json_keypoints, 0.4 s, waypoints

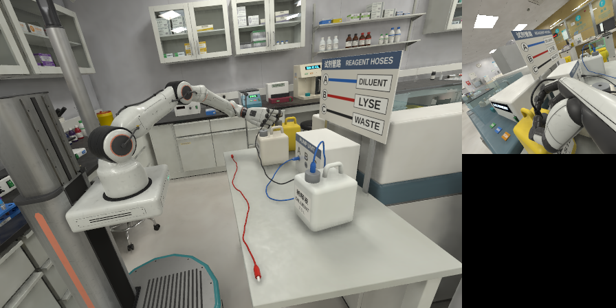R 822 417 191, 88 9 -46, 18 -97 15, 0, tips 28 51 153, 36 80 156, 9 63 90, -14 60 80, -31 59 72. Base. Camera 370 -725 495, 12 92 -38, 98 -17 -11
{"arm": {"points": [715.9, 405.3, 246.1, 819.9, 426.3, 189.1, 823.5, 406.8, 192.1], "thumb": [27.6, 50.7, 152.9], "index": [36.0, 79.8, 155.9], "middle": [9.1, 63.2, 89.8], "ring": [-14.1, 60.0, 79.8], "little": [-31.0, 59.4, 72.2]}, "base": [0.0, 0.0, 0.000]}

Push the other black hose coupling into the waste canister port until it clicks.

{"arm": {"points": [716.5, 401.0, 230.3, 820.5, 421.0, 173.0, 824.0, 401.6, 176.2], "thumb": [27.8, 70.6, 143.8], "index": [29.7, 63.4, 145.9], "middle": [9.2, 63.5, 89.7], "ring": [-14.3, 60.7, 79.7], "little": [-30.4, 59.1, 72.9]}, "base": [0.2, -0.1, 0.000]}
